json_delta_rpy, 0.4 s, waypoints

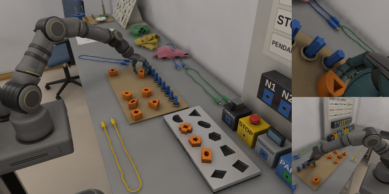R 569 235 37, 0 0 -100, 92 -39 0, 35, tips 13 15 105, 20 63 106, 6 62 106. Base. Camera 247 -823 635, 25 79 -56, 93 -35 -7

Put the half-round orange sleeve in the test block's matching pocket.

{"arm": {"position": {"x": -0.2, "y": 0.7, "z": 0.2}, "rotation": {"roll": 0.0, "pitch": 0.5, "yaw": -0.5}, "grip": 0.18, "thumb": {"thumb_x": -0.1, "thumb_y": 2.1, "thumb_z": 0.0}, "index": {"index_x": 0.0, "index_y": -7.9, "index_z": 0.0}, "middle": {"middle_x": 0.0, "middle_y": -4.4, "middle_z": -0.3}}, "base": {"forward": -0.1, "left": 0.4, "turn_left": 0.0}}
